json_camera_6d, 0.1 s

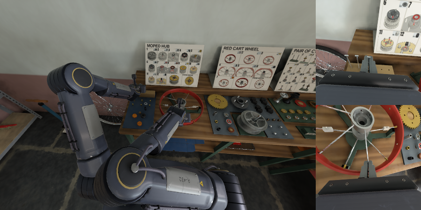R 150 92 688, 32 22 92, 95 -5 -32, 2. L -131 -148 834, 7 -38 92, 100 6 -5, 2. Base. Head 5 52. Camera 679, 0 -61 -79
{"right": {"position": [0.150, 0.092, 0.688], "rotation": [0.025, -0.975, 0.222, 0.947, -0.048, -0.317], "gripper": 0.002}, "left": {"position": [-0.131, -0.148, 0.834], "rotation": [0.042, -0.924, -0.379, 0.997, 0.065, -0.047], "gripper": 0.002}, "base": [0.000, 0.000, 0.000], "head": [0.087, 0.906]}

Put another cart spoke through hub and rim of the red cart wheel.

{"right": {"position": [0.147, 0.094, 0.687], "rotation": [0.040, -0.973, 0.228, 0.948, -0.035, -0.317], "gripper": 0.000}, "left": {"position": [-0.130, -0.148, 0.834], "rotation": [0.040, -0.925, -0.378, 0.997, 0.064, -0.050], "gripper": 0.000}, "base": [0.000, 0.000, 0.000], "head": [0.087, 0.906]}
